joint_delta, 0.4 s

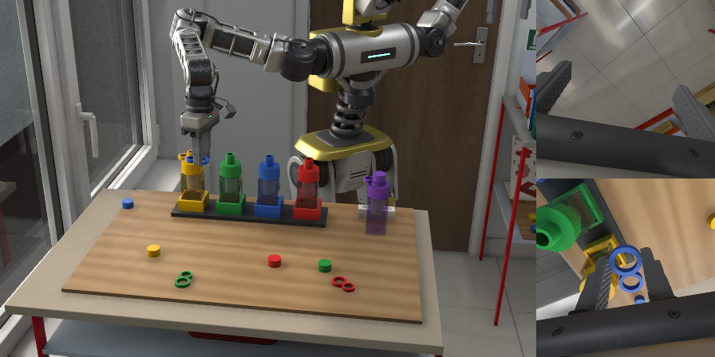R joints 59 125 -67 108 -75 81 -55, 191 -568 190, 0 -1 -100, 65 -76 0, 33. L joints 9 138 25 103 -33 105 -151, 277 293 455, 0 0 -100, 0 100 0, 110. Torso joints 476. Base. Camera 1627 -1169 847, -80 43 -42, 48 88 0

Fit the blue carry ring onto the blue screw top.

R465489631644542536788496 B500500500
